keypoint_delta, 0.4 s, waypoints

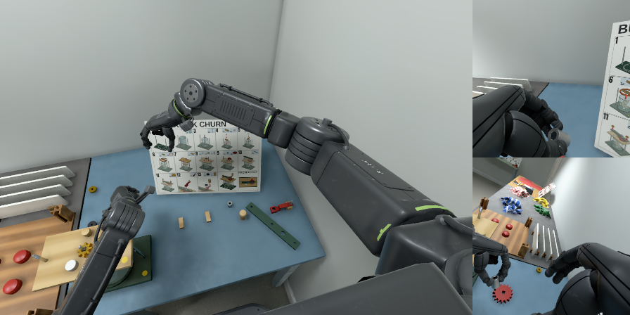R -216 475 412, -18 96 -20, -98 -16 12, 46, tips 13 10 104, 20 68 105, 5 69 105, -9 34 55, -18 33 50. L -303 615 331, 13 88 45, 86 12 -49, 10, tips 13 -28 104, 20 -50 105, 5 -50 105, -9 -35 47, -18 -35 43. Base. Camera 809, 0 79 62, 100 0 0

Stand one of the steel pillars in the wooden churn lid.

R500500500495499501504501500t500500500i500501500r500500499l500500500 L386425424480513473495518460t500489497i499506498m500507497r500499499l500500500 B500500500
